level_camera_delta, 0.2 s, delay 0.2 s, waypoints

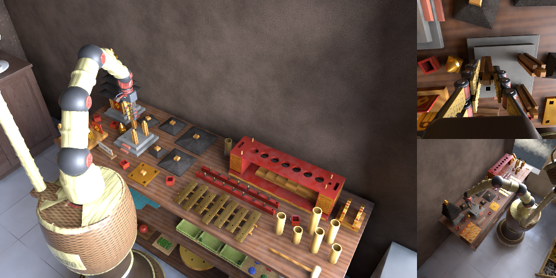R -465 1277 1621, 0 100 0, 82 0 -57, 21. Base. Camera 1422, -1 67 74, 100 2 0

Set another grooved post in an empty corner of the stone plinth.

R499509499500499500491 B501499500
